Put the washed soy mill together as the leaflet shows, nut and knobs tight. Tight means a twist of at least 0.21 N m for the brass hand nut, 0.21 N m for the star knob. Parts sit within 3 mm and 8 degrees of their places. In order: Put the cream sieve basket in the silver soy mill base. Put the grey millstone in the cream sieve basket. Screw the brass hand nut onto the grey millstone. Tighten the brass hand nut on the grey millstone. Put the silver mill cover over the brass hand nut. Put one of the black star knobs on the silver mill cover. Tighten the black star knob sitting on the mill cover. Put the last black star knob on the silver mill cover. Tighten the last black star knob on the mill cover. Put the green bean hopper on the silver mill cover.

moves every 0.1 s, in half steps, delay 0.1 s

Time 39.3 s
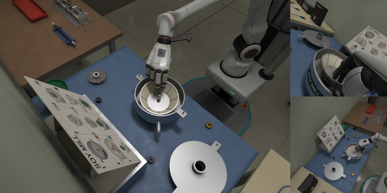C556 R531691394498598480477480405013t522550676i533584678m509584677r486556593l470555585e626590450

R505468516
R505452516t499491501
R505448516
R503456510t500497501
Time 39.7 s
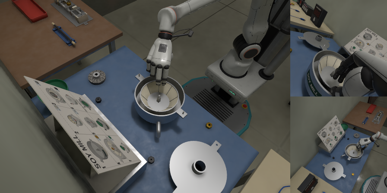C556 R531684397498598480477480405021t521541677i533584678m509584677r486557594l470555585e630589451

R502472504t501507500
R500486502t501510499
hold
Rt500505499
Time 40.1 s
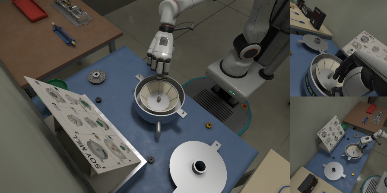C556 R531678398498598480477480405018t521545678i533584678m509584677r486557594l470555585e632588451

hold
hold
R500478500500506498500t500498500i500503500m500503501
R494458504502514498500t500492500i500508500m500509501
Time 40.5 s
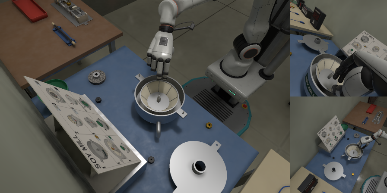C556 R531677398498598480476480405015t521548677i533585678m509584677r486557594l470555585e632588451

R467464512504524500500t500486500i500513500m500514501
R437484520506530500500t500483500i500516500m500516500
R414506526506534498500i500512500
R406520530506534500500
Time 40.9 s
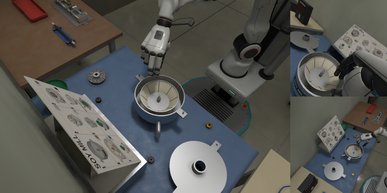C556 R519672402496599484456484412050t521531677i533602678m509602678r486557594l470555585e631589451

R404526532504532500500
R400526532504534500500
R400526532506534500500
R402524532506534502500
